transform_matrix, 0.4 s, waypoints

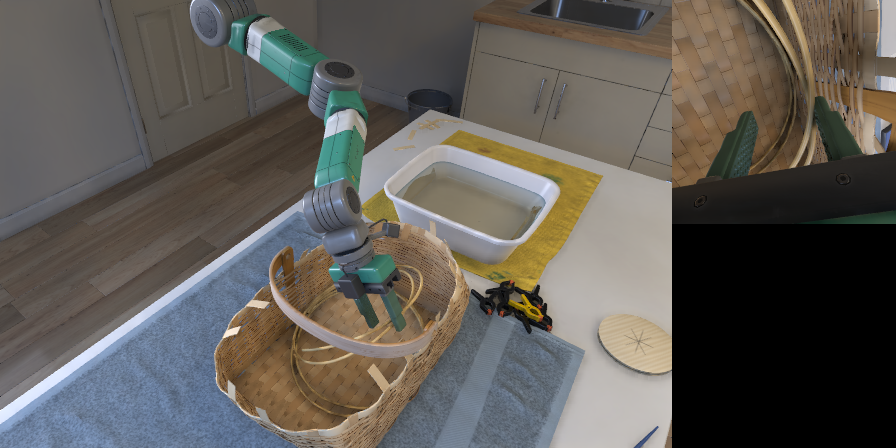R 666 -304 126, 51 0 -86, 86 0 51, 51. Base. Camera 935 -797 778, -47 62 -62, 79 61 0
matrix: 0.004 0.861 0.508 0.666 1.000 -0.003 -0.001 -0.304 0.001 0.508 -0.861 0.126; gripper: 0.051
base: 0.000 0.000 0.000

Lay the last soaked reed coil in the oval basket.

matrix: -0.012 0.822 0.569 0.643 1.000 0.009 0.007 -0.290 0.001 0.569 -0.822 0.220; gripper: 0.057
